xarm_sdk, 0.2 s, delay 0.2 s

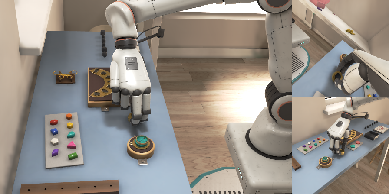R 528 27 32, -1 0 -100, -18 98 0, 27, tips 21 44 175, 33 92 176, 8 92 177, -14 61 80, -31 59 73. Base. Camera 596 865 684, -9 -81 -57, -100 6 8
arm.set_servo_cartesian([527.8, 27.3, 31.8, 180.0, -0.4, -169.9])
arm.set_gripper_position(167)
arm.move_thumb(21.1, 44.1, 174.7)
arm.move_index(33.0, 92.1, 176.5)
arm.move_middle(8.2, 92.2, 176.7)
arm.move_ring(-14.4, 61.3, 79.7)
arm.move_little(-31.1, 59.1, 72.6)
base.move(0.0, 0.0, 0.0)

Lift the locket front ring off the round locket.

arm.set_servo_cartesian([526.9, 28.1, 22.7, 180.1, -0.3, -169.5])
arm.set_gripper_position(77)
arm.move_thumb(25.1, 73.0, 163.8)
arm.move_index(31.1, 79.5, 172.7)
arm.move_middle(8.0, 77.3, 170.7)
arm.move_ring(-14.6, 61.6, 79.1)
arm.move_little(-30.5, 59.1, 72.8)
base.move(0.0, -0.1, 0.0)
